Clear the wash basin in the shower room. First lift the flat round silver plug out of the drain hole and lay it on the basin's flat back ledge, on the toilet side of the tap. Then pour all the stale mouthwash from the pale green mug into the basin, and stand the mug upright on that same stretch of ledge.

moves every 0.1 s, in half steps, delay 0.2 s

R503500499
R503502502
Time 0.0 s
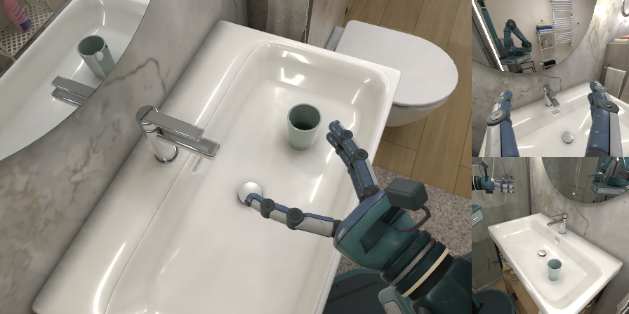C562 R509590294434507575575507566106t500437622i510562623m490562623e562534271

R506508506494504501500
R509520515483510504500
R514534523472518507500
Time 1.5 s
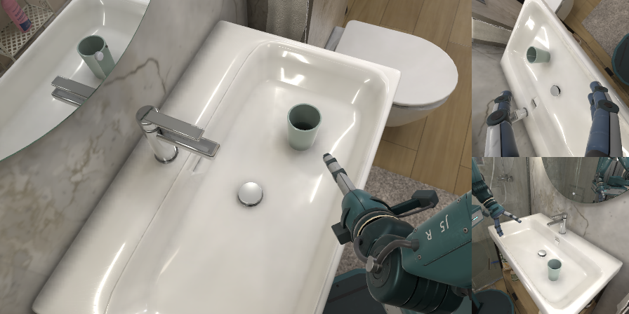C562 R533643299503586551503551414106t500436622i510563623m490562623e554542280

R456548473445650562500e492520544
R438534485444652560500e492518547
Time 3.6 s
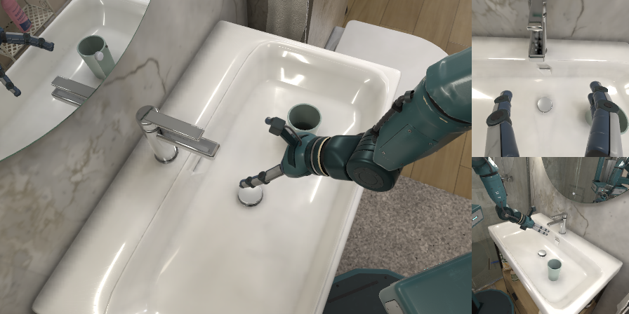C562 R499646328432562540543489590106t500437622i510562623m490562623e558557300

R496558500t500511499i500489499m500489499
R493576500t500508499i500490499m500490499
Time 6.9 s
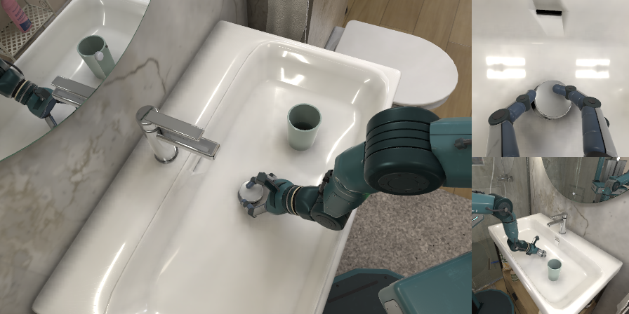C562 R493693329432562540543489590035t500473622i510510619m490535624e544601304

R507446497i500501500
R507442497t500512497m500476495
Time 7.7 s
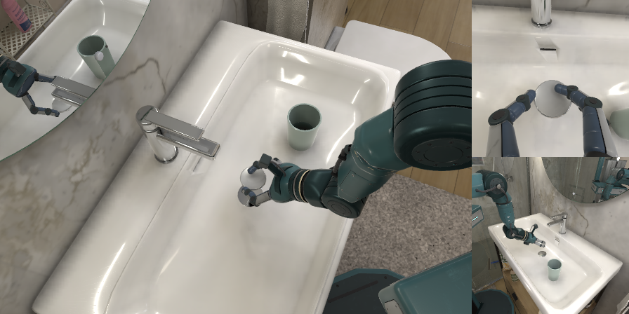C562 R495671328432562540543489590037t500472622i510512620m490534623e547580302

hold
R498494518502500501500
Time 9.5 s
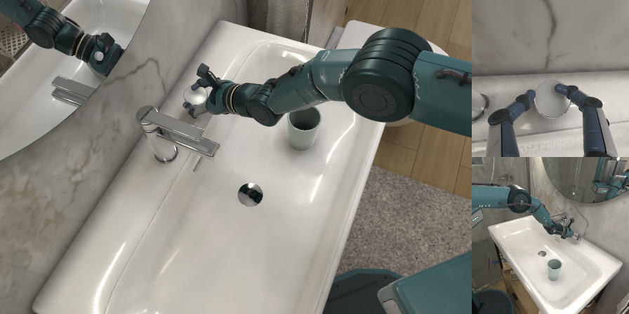C562 R462664376428549550551488585037t500472622i510512620m490534623e538597326

R505528496
R502514497
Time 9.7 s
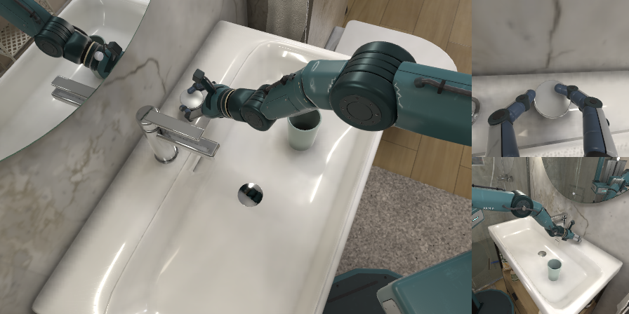C562 R462670376428549550551487585037t500472622i510512620m490534623e537601326

hold
hold
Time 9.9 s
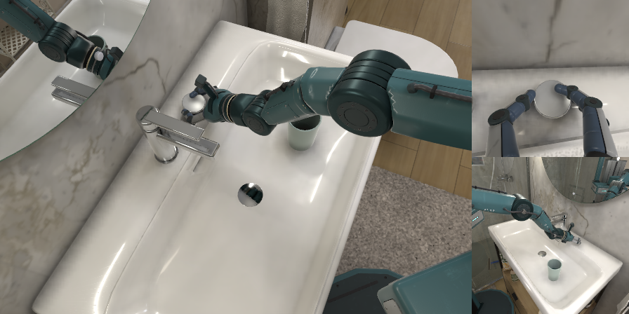C562 R462672376428549550551488585037t500472622i510512620m490534623e537603326

R502498497
Rt500510498m500482497
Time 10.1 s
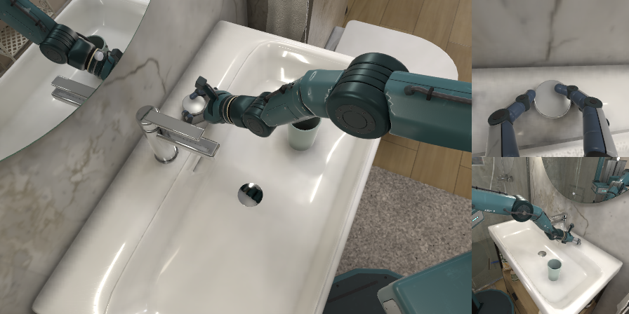C562 R462672376428549550551487585037t500472622i510512620m490534623e537603325

Rt500503500m500494500
Rt500499500i500501500m500501500
Rt500498500i500502500m500502500
Rt500497500i500504501m500503500
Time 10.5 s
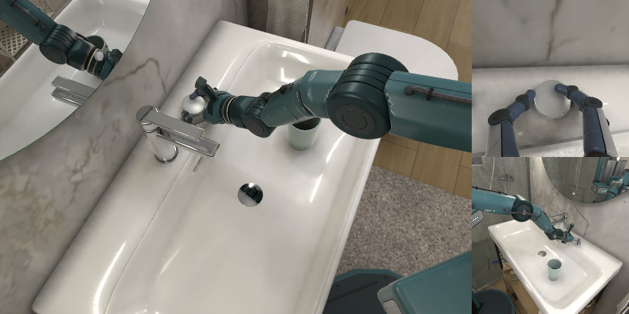C562 R462672376428549550551487585038t500471622i510512620m490535624e537603325

Rt500496500i500505501m500504500
Rt500492500i500519502m500508500
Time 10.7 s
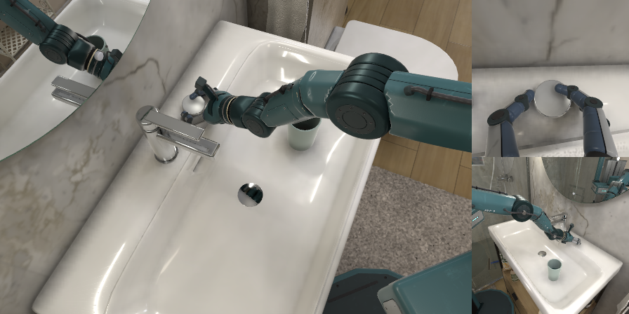C562 R462672376428549550551487585042t500469622i510514620m490536624e537603325

Rt500494500i500520502m500504500
Rm500500499
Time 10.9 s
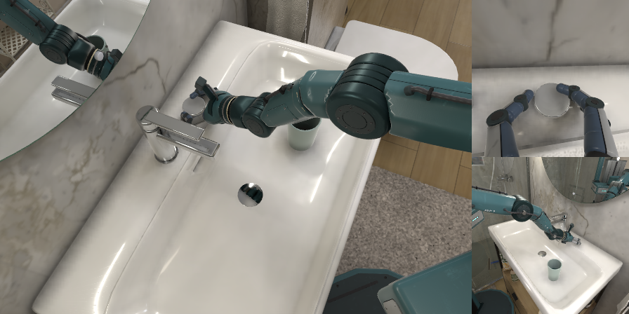C562 R462672376428549550551487585049t500466622i510519621m490540624e537603325

Ri500509500m500496499
Ri500505500
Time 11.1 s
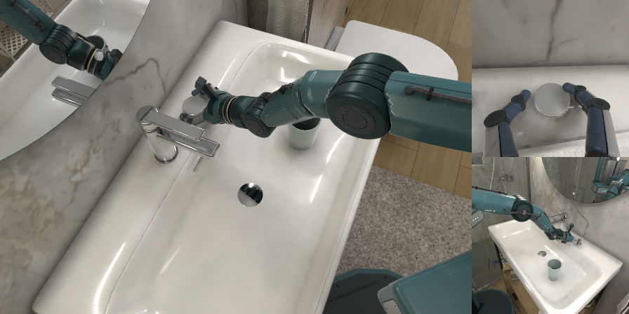C562 R462672376428549550551487585060t500463622i510532623m490541624e537603325

hold
hold
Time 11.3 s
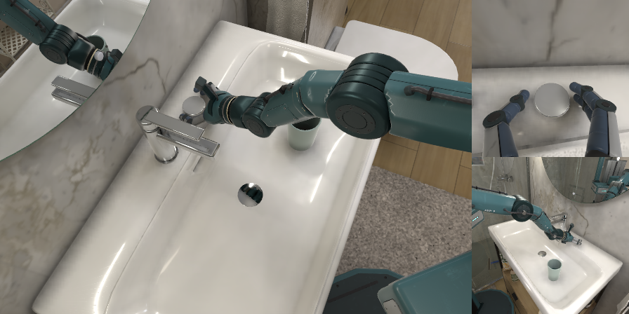C562 R462672376428549550551487585061t500462622i510536623m490538623e537603325

hold
hold
R504498498
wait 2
R503498499
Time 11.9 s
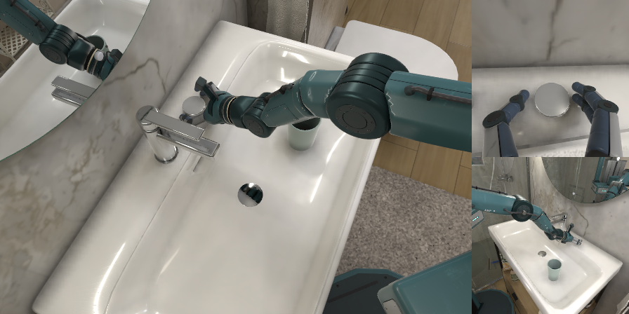C562 R462672376428549550551487585061t500462622i510537623m490538623e537603325

hold
R506494499t500496500i500504500m500503500
R512476496499502502500t500487500i500513500m500511500
R526458492499504502500t500479500i500519500m500518500
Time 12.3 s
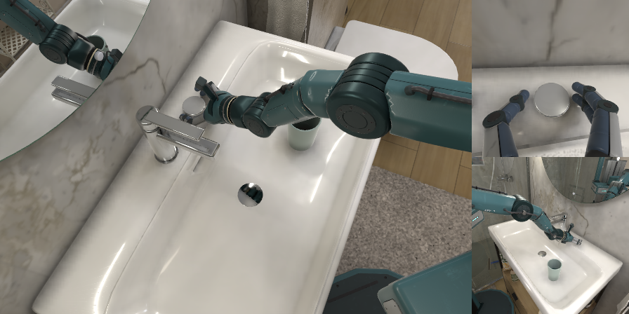C562 R462671376428549550551488585064t500460622i510539623m490539623e537603325

R546454486497506501500t500485500i500515500m500515500
R565458486496510500500t500491500i500511500m500511500
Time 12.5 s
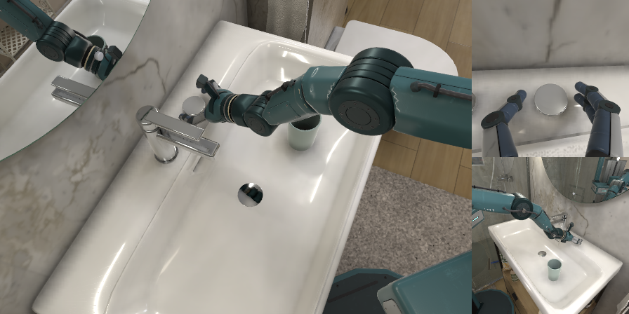C562 R465666375429549551553488584090t500447623i510551623m490551623e539598325

R579468486494514499500t500495500
R587480485494516499500
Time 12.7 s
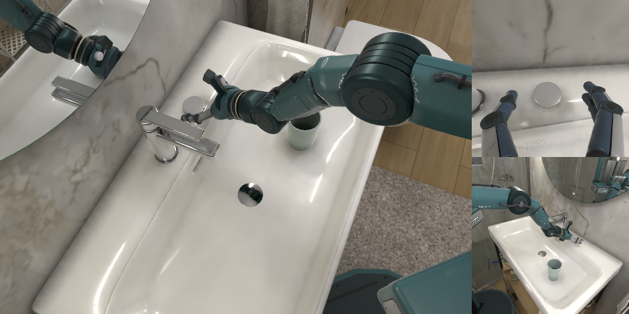C562 R470663374431549552555489583099t500443622i510556623m490556623e542591325

R592488484493518500500t500498500
R598490483493520500500
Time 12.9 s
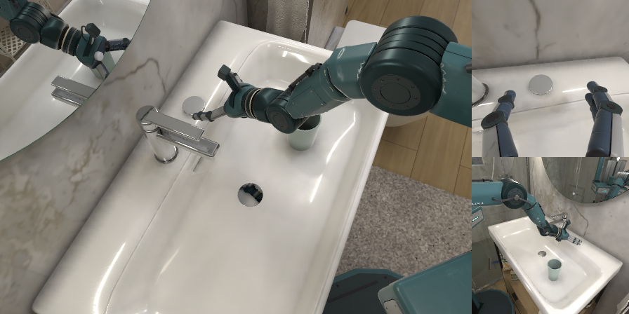C562 R480661372434551555560491580104t500440623i510559623m490559623e546585323

R600492482493520500500t500501500e548468480
R602492483493520500500
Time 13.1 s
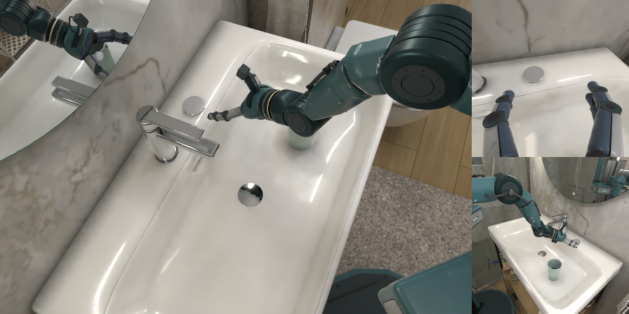C562 R490660370438552558565493575105t500440622i510559623m490559623e550580322

R605494482493522500500
R603496481493522500500
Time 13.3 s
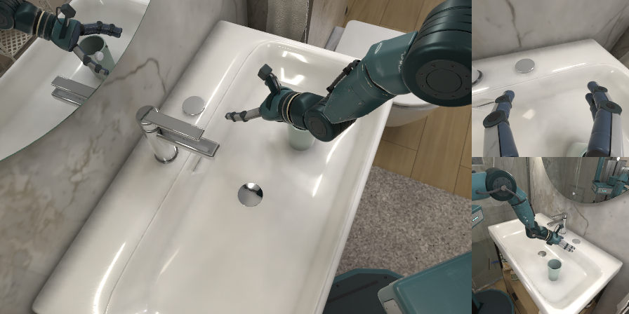C562 R500659368442554561571495571104t500440623i510559623m490559623e556577320

R593500482493520500500
R579506486493516500500
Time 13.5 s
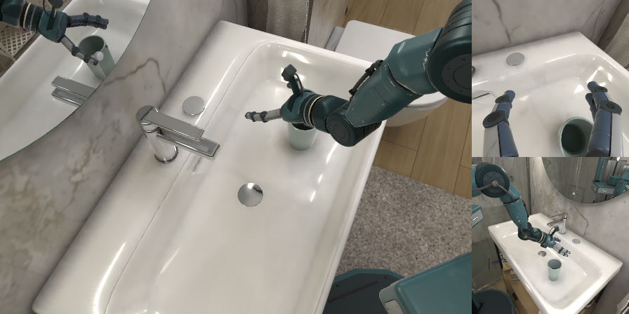C562 R514658366448556565577498564104t500441623i510559623m490559623e560574318

R558516489494512501500
R537520493497508501500
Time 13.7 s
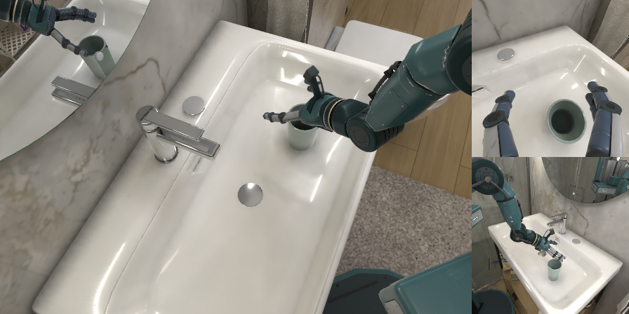C562 R522659364452557566581499559104t500441623i510559623m490559623e563572317

R518514497
R507506500
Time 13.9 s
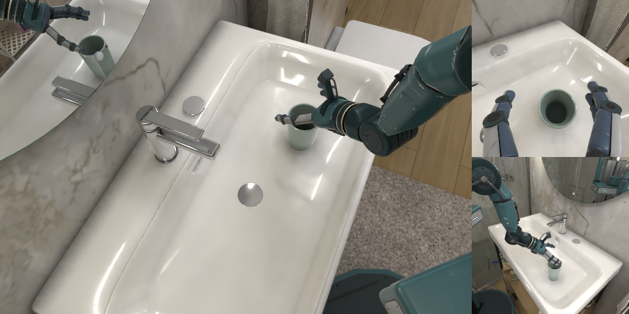C562 R525661364453557567582500557104t500441623i510559623m490559623e564573317

R503500499
hold
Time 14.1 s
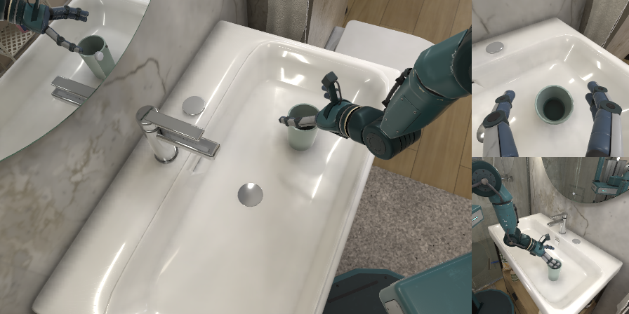C562 R525662364453558567582500557104t500441623i510559623m490559623e564573318

R501502498
R502518501
R502534504t500504500i500496500m500496500
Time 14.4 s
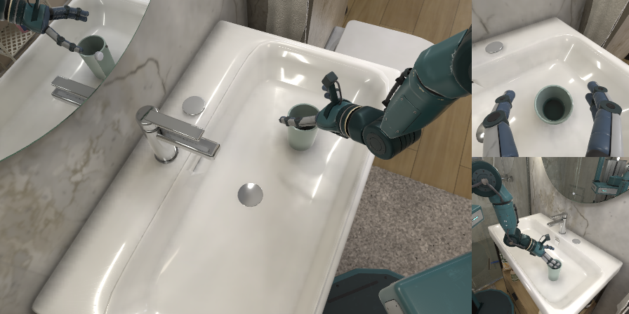C562 R525662364453558567582500557104t500441623i510559623m490559623e564574318

R503548507i500495500m500495500
R501554506t500504500m500495500
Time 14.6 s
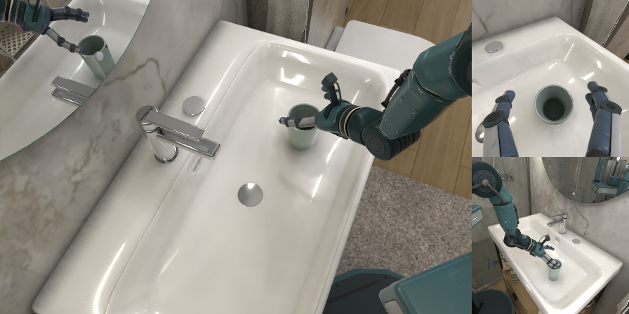C562 R525665364453558567582500557102t500442623i510558623m490558623e563577319

R502554504t500501500i500501500m500499500
R503550502t500505501i500496501m500496501
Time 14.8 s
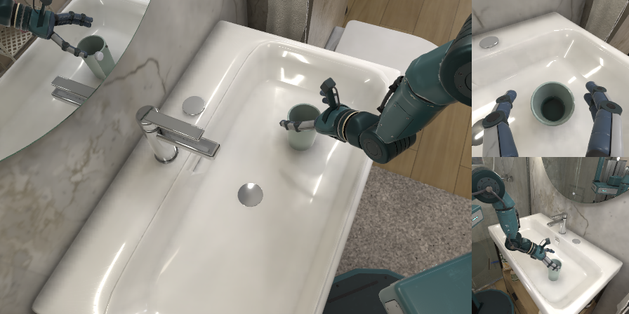C562 R525670365453558567582500557096t500444623i510555623m490554623e562582320

R503540499t500501500i500497500m500497500
R503532499t500508500i500489500m500489500
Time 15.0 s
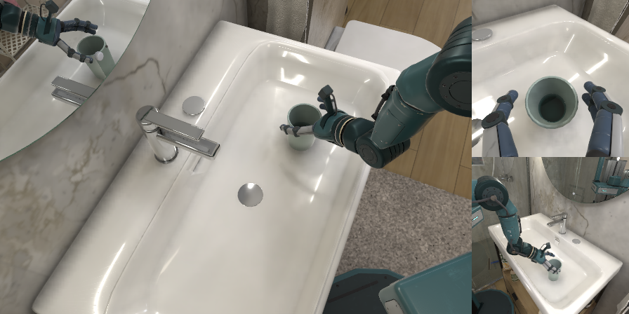C562 R525676366453558567582500557095t500445623i510555623m490553623e561588321

R503518499t500509499i500490499m500490499
Rt500509499i500490499m500489499
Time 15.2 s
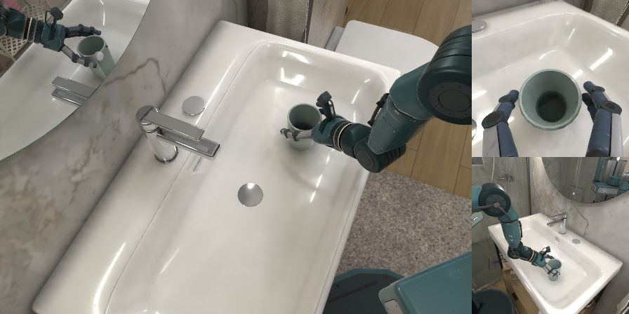C562 R525680366453558567582500557089t500447623i510551624m490551624e561591321

Rt500506500i500489500m500489500
Rt500505500i500489500m500494500
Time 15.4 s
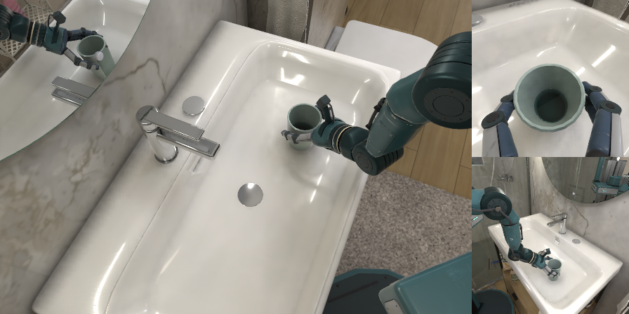C562 R525681366453558567582500557075t500454623i510544623m490543623e561592321

Rt500501500i500496500
Rt500513501i500491500m500488500
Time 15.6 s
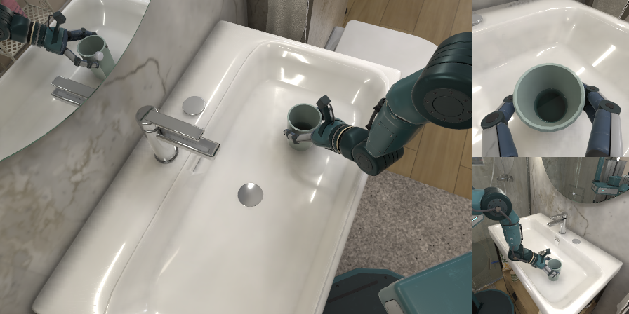C562 R525681366453558567582500557069t500456623i510538623m490540623e561592321

Rt500524498i500484498m500480498
Rt500525498i500483498m500480498
Rt500528495i500478496m500475496
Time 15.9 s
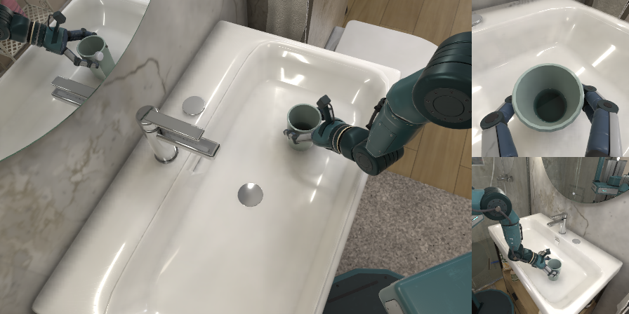C562 R525681366453558567582500557067t500457623i510538623m490539623e561592321

hold
R500496496t500527496
R494478491503498499500
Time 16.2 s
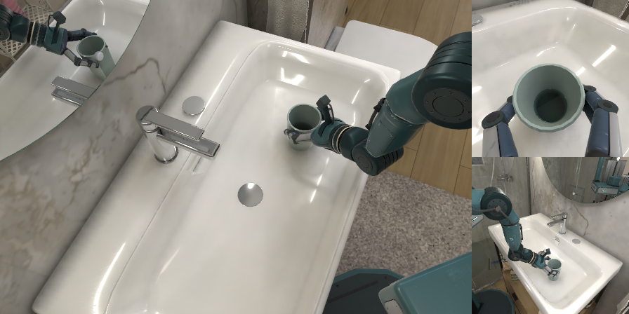C562 R525681366453558567582500557066t500458622i510538623m490539623e561592321

R483460485505492496500
R467460473509486489500
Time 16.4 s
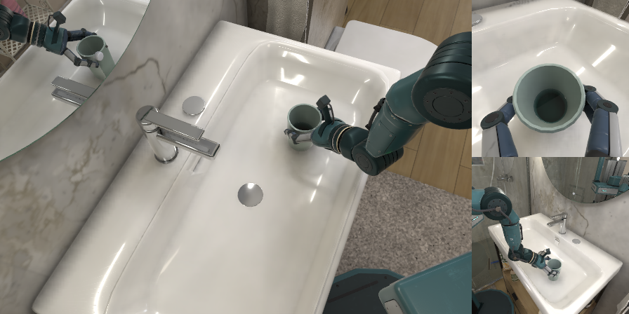C562 R525680365453557567582499558066t500458622i510538623m490539623e560591321

R451470461513480487500
R444480454517474484500
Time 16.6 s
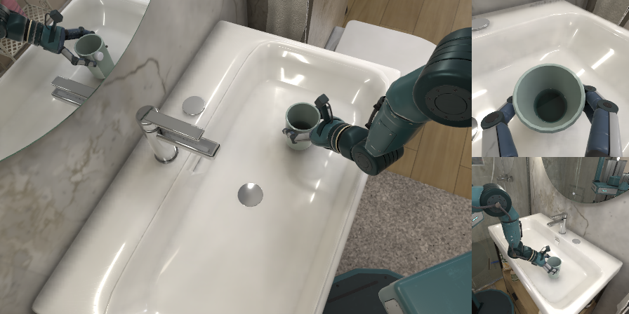C562 R521675363452557566579495562066t500458622i510538623m490539623e558586319

R444488454520474482500
R446492457522474483500e467502466
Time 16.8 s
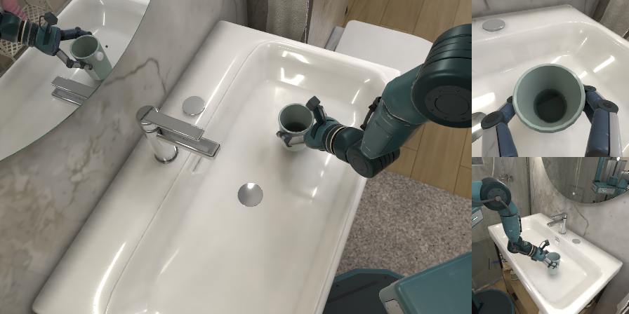C562 R517673359450556566574489566066t500458622i510538623m490539623e554585316

R450494460522474483500e473506467
R454496460522474483500
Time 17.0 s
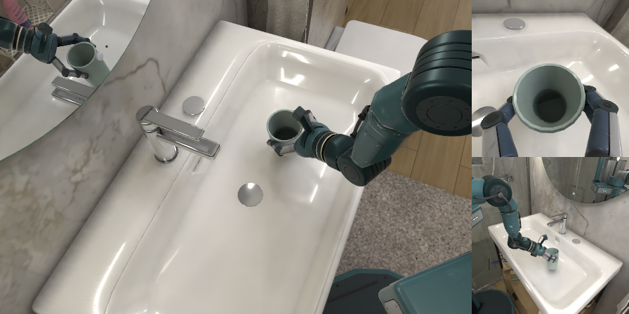C562 R510673355447555565566478572066t500458622i510538623m490539623e550585312

R454494460524476484500
R455496463526476485500
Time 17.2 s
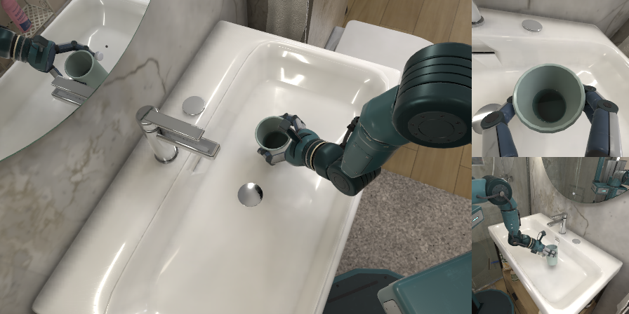C562 R504672349444553564555466576066t500458622i510538623m490539623e548586309

R458498465526478485500
R467498470520482487500
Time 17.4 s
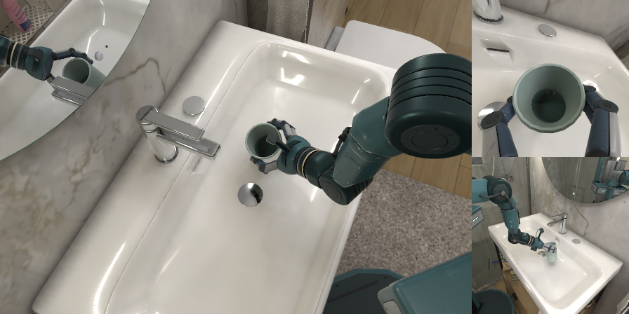C562 R500672346442551564548458577066t500458622i510538623m490539623e544587306

R473496476516484489500
R481496481513488494500
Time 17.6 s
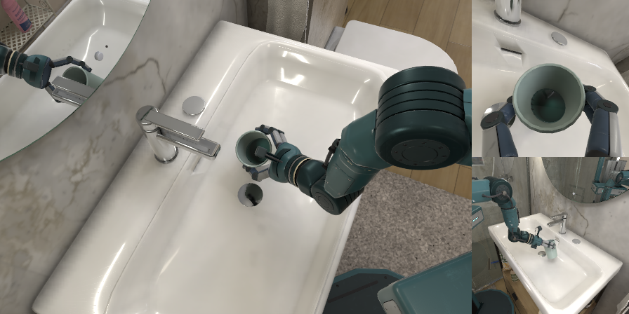C562 R494672342439548563538447576066t500458622i510538623m490539623e541588304

R488498488509494496500
R495498492
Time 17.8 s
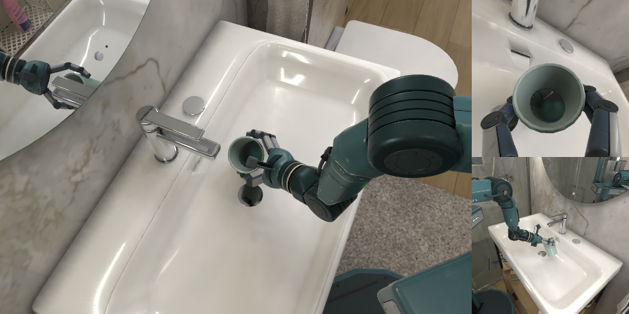C562 R492671340438547563532443575066t500458622i510538623m490539623e540589303

hold
R503498499500498500500
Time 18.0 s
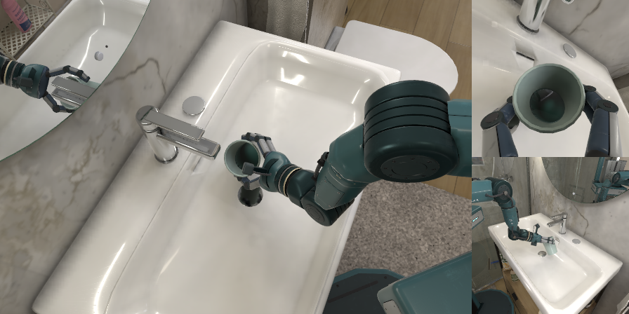C562 R491672340438546563531441574066t500458622i510538623m490539623e539589302

R503498499
hold
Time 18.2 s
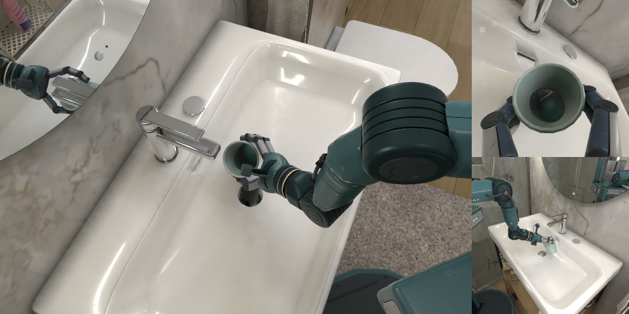C562 R491671340438546563531441574066t500458622i510538623m490539623e539589302

hold
R503498499507498497500
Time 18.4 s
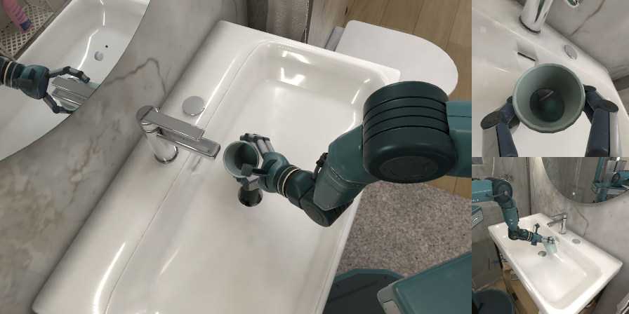C562 R491671340437547562530441575066t500458622i510538623m490539623e539589302

R503498499511494493500
R503500499518490490500
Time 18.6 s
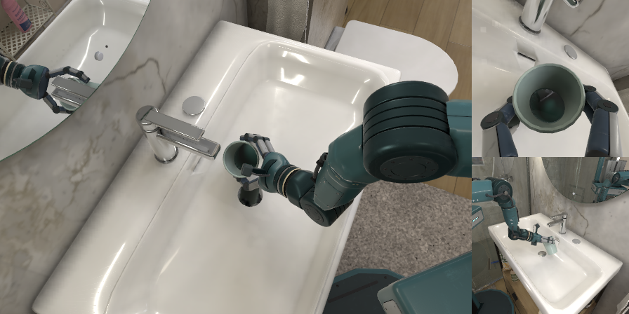C562 R491671340437546563529439574066t500458622i510538623m490539623e539589302

R504502498523488486500
R502502497528486482500
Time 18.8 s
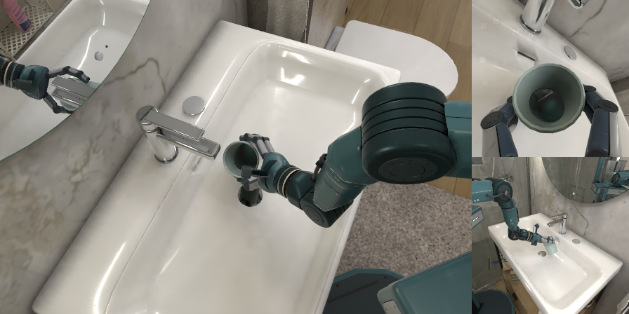C562 R491672340437545563525434571066t500458622i510538623m490539623e539590302

R501502498530484481500
R501502498530484481500
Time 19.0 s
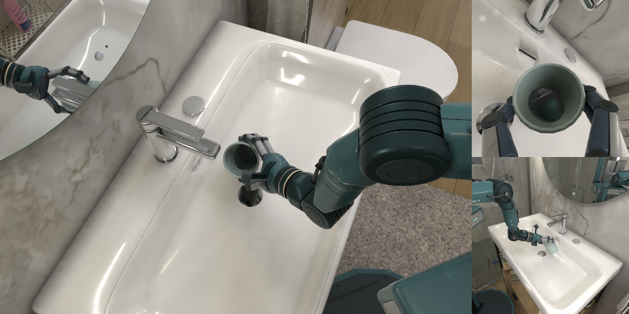C562 R491672340437543564516426565066t500458622i510538623m490539623e538591301

R504502498530484481500
R504500498530486481500
